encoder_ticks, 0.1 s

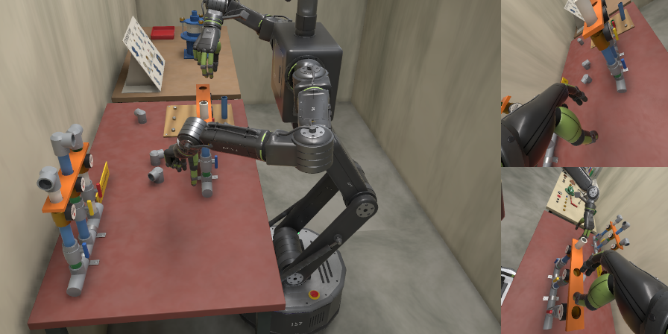R joints 104 48 -74 132 102 -66 20, 314 -49 1140, 0 3 -100, 36 93 3, 43, tips 15 18 124, 23 76 126, 6 76 125, -10 40 66, -22 39 59. L joints 82 82 -88 112 112 -56 -42, 398 302 972, -1 -1 -100, -44 90 -1, 64, tips 15 -7 124, 24 -86 125, 7 -86 125, -10 -40 66, -21 -39 60. Torso joints 442. Base. Camera 331 1327 1702, -9 -82 -57, -100 10 2
3229,2596,1204,3546,3214,1299,2279,43,15,18,124,23,76,126,6,76,125,-10,40,66,-22,39,59,2985,2984,1047,3321,3320,1413,1566,64,15,-7,124,24,-86,125,7,-86,125,-10,-40,66,-21,-39,60,442,0,0,2048

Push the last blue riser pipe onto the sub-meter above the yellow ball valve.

3194,2725,1229,3584,3278,1285,2161,43,15,18,125,24,76,126,6,76,125,-10,41,65,-21,39,59,2986,2984,1047,3321,3320,1412,1566,64,15,-7,124,23,-86,125,7,-86,125,-10,-40,66,-21,-39,59,442,0,0,2048
